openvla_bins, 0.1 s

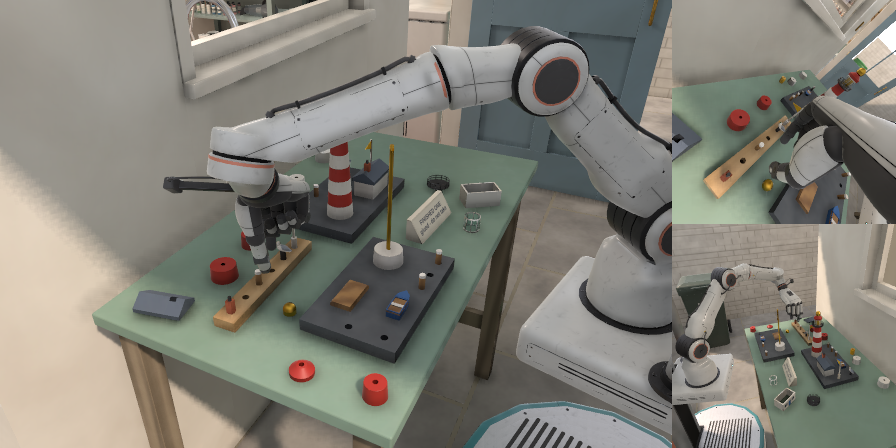R -121 49 1003, 5 83 55, 9 -55 83, 23, tips 22 35 177, 22 98 178, 9 61 106, -14 57 93, -30 56 85. Base. Camera 666, -2 -86 -51

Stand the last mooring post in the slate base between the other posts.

122 130 136 128 128 129 44 128 128 128 128 128 128 128 128 128 128 128 128 128 128 128 128 128 128
